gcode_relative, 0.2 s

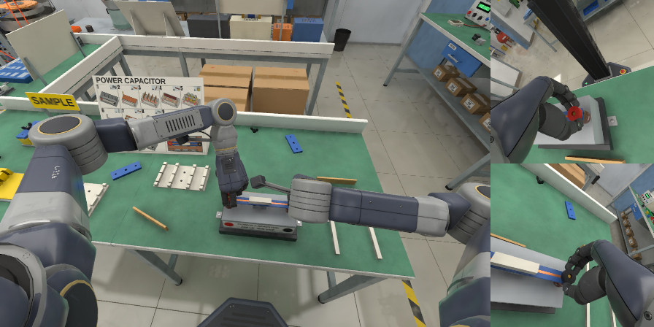R 413 -95 132, 0 1 -100, 97 -26 0, 20, tips 13 29 124, 24 64 125, 5 63 125, -10 43 56, -22 41 51. L 411 92 131, 0 0 -100, 94 34 -1, 21, tips 17 -28 124, 24 -63 125, 6 -65 125, -10 -43 56, -22 -42 51. Base. Head 6 50. Camera 110 8 650, 64 7 -77, 11 -99 0

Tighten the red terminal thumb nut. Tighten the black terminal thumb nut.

T1 G91 G1 X0.0 Y0.0 Z0.0 A0.1 B-0.1 C3.8 S20.9
T1 M100 (thumb) -3.5 -15.0 3.6
T1 M100 (index) 1.4 8.0 2.0
T1 M100 (middle) 0.0 7.1 2.1
T2 G91 G1 X0.4 Y-0.3 Z0.6 A0.1 B0.0 C3.8 S21.1
T2 M100 (thumb) 0.5 15.5 4.2
T2 M100 (index) 1.3 -7.7 2.0
T2 M100 (middle) 0.6 -8.5 2.5
